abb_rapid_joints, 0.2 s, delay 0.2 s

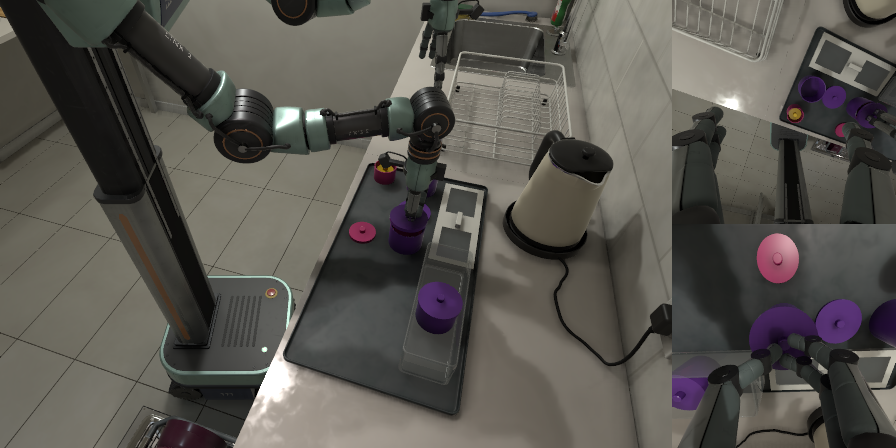R joints 27 -7 70 -7 -98 -70, 563 -182 105, 0 0 -100, 31 95 0, 1, tips 0 -11 145, 12 12 147, -12 2 144. L joints 49 -18 65 -13 -115 98, 618 88 291, 0 0 -100, 0 -100 0, 126, tips 0 75 145, 12 -74 147, -12 -74 147. Torso joints 944. Base. Camera 401 -802 726, 0 69 -73, 100 0 0
T_ROB_R: MoveAbsJ [27.5,-7.2,70.2,-6.8,-97.7,-69.5], vmax, fine, tool0;
T_ROB_R: g_MoveTo 0.6;
T_ROB_R: Set_thumb [0.0,-10.7,145.2];
T_ROB_R: Set_index [11.5,12.0,147.4];
T_ROB_R: Set_middle [-11.5,2.0,144.4];
T_ROB_L: MoveAbsJ [49.2,-18.0,65.0,-13.0,-115.1,98.3], vmax, fine, tool0;
T_ROB_L: g_MoveTo 126.1;
T_ROB_L: Set_thumb [0.0,75.1,145.4];
T_ROB_L: Set_index [11.5,-74.1,146.5];
T_ROB_L: Set_middle [-11.5,-74.1,146.5];
Set_torso [943.9];
Set_base [0.0,0.0,0.0];

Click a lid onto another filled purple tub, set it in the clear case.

T_ROB_R: MoveAbsJ [27.7,-6.8,67.8,-6.3,-95.4,-69.4], vmax, fine, tool0;
T_ROB_R: g_MoveTo 0.2;
T_ROB_R: Set_thumb [0.0,-2.9,141.8];
T_ROB_R: Set_index [11.5,1.3,142.9];
T_ROB_R: Set_middle [-11.5,1.8,144.4];
T_ROB_L: MoveAbsJ [49.3,-18.0,64.9,-13.0,-115.0,98.3], vmax, fine, tool0;
Set_base [0.0,-0.1,0.0];
